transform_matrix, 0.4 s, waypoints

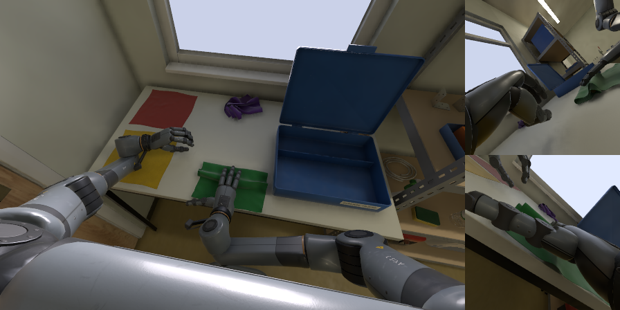R 402 91 767, 38 -2 -92, 92 -4 38, 96, tips 124 1 32, 33 143 96, 6 155 100, -22 145 96. L 546 265 853, 27 -76 -59, -21 55 -81, 24, tips 17 -26 124, 25 -67 125, 6 -67 125, -14 -67 121. Base. Head 10 56. Camera 120 12 1477, 55 10 -83, 17 -99 0
right matrix: 0.044 0.923 0.382 0.402 0.999 -0.041 -0.016 0.091 0.001 0.382 -0.924 0.767; gripper: 0.096; thumb: 0.124 0.001 0.032; index: 0.033 0.143 0.096; middle: 0.006 0.155 0.100; ring: -0.022 0.145 0.096
left matrix: -0.939 -0.211 0.270 0.546 -0.343 0.552 -0.760 0.265 0.012 -0.806 -0.591 0.853; gripper: 0.024; thumb: 0.017 -0.026 0.124; index: 0.025 -0.067 0.125; middle: 0.006 -0.067 0.125; ring: -0.014 -0.067 0.121
base: 0.000 0.000 0.000
head: 0.173 0.978

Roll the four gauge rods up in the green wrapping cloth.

right matrix: 0.036 0.924 0.380 0.398 0.999 -0.033 -0.013 0.092 0.000 0.380 -0.925 0.783; thumb: 0.123 0.001 0.031; index: 0.033 0.142 0.097; middle: 0.006 0.153 0.101; ring: -0.022 0.145 0.097
left matrix: -0.939 -0.212 0.270 0.546 -0.343 0.552 -0.760 0.265 0.012 -0.806 -0.591 0.853; thumb: 0.017 -0.027 0.123; middle: 0.006 -0.066 0.125; ring: -0.015 -0.067 0.121
